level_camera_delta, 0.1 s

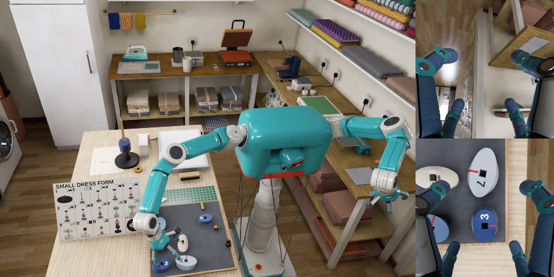R -120 1136 737, 36 93 5, -56 26 -79, 105, tips 0 -60 123, 60 0 123, 0 59 124, -60 0 123. L 749 882 829, 54 77 33, -83 44 34, 84, tips 0 48 123, 49 0 123, 0 -49 123, -49 0 123. Base. Camera 1257, 2 60 80, 100 -4 0

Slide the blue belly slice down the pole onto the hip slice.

R500527501500499500501t500500500i500500500m500500500r500500500 L500500501500500500501i500500500m500500500r500500500 B500500500
